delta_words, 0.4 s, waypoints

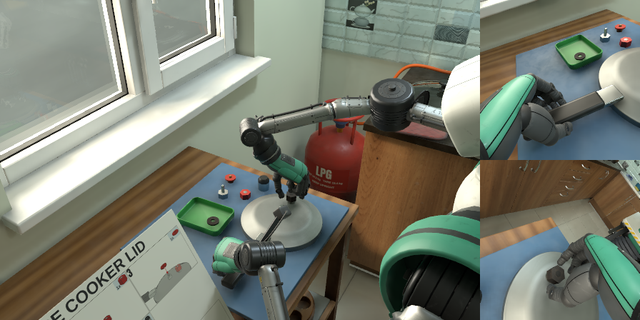R 116 748 939, 0 100 0, 100 0 -10, 22, tips 15 21 124, 15 73 125, 6 43 74, -10 41 66, -22 40 59. L -15 774 725, 19 91 36, 84 4 -55, 26, tips 16 -25 124, 21 -66 126, 4 -66 125, -12 -65 122, -28 -64 109. Base. Camera 819, -1 56 83, 100 3 0

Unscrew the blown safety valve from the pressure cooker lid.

R right 0 cw 50 close 1t500500500i500500500m500501500r500500500l500500500 L right 0 tipaway 0 close 15t500468488i500516495m500508497r501504499l501504499 B500500500
